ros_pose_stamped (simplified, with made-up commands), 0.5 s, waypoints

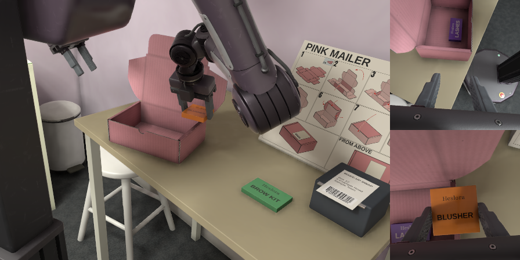R 419 -112 119, 38 0 -93, 0 -100 0, 67. L 370 229 188, -1 -62 -79, -100 1 0, 44. Base. Camera -423 -503 551, 80 38 -47, 45 -89 5
right_pose: {position: {x: 0.4188, y: -0.1120, z: 0.1191}, orientation: {x: 0.981, y: -0.002, z: 0.193, w: 0.002}}
right_gripper: {position: 0.0667}
left_pose: {position: {x: 0.3697, y: 0.2286, z: 0.1881}, orientation: {x: 0.666, y: -0.671, z: 0.229, w: 0.233}}
left_gripper: {position: 0.0438}
base: {forward: 0.0000, left: 0.0000, turn_left: 0.000}

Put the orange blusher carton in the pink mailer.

right_pose: {position: {x: 0.4348, y: 0.0033, z: 0.0988}, orientation: {x: 0.982, y: 0.001, z: 0.191, w: -0.002}}
right_gripper: {position: 0.0645}
left_pose: {position: {x: 0.3701, y: 0.2288, z: 0.1882}, orientation: {x: 0.666, y: -0.671, z: 0.229, w: 0.233}}
base: {forward: -0.0001, left: 0.0000, turn_left: 0.000}
